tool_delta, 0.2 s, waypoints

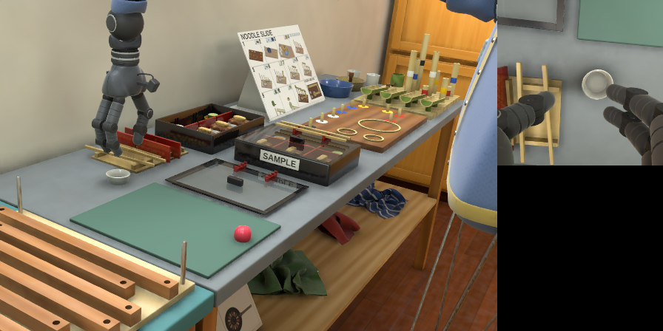R -245 430 1251, 1 100 1, -51 1 -86, 62, tips 0 -43 177, 15 41 179, -15 41 178. Camera 520, 3 35 94, 100 -8 0

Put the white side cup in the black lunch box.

R505525520500500499501t500500500i500500500m500500500
